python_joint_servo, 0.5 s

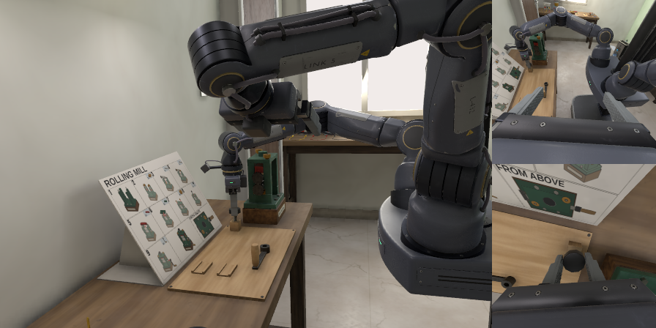R joints 18 71 51 61 110 -79 17, 620 -158 70, 0 0 -100, 30 -95 0, 39. L joints 66 21 42 74 21 115 65, 358 350 389, -15 -87 -47, -99 16 2, 110. Torso joints 502. Base. Camera 232 996 459, 28 -94 -19, -96 -27 -5
right.servo_j([0.309, 1.243, 0.886, 1.068, 1.918, -1.377, 0.294])
right.gripper.move(0.039)
left.servo_j([1.152, 0.369, 0.728, 1.295, 0.371, 2.007, 1.135])
left.gripper.move(0.110)
torso.move(0.502)
base.move(0.000, 0.000, 0.000)

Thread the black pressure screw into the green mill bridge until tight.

right.servo_j([0.274, 1.144, 0.938, 1.034, 1.974, -1.500, 0.174])
right.gripper.move(0.034)
